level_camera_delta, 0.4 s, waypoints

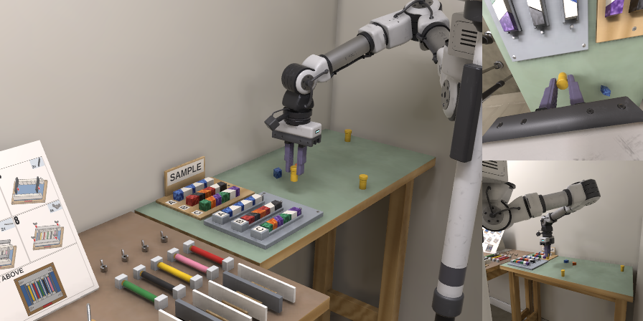R 140 621 1553, 0 100 0, -81 0 59, 21. Base. Camera 701, 0 36 93, 100 -1 0

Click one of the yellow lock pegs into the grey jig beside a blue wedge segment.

R425484457500508499497 B500500500
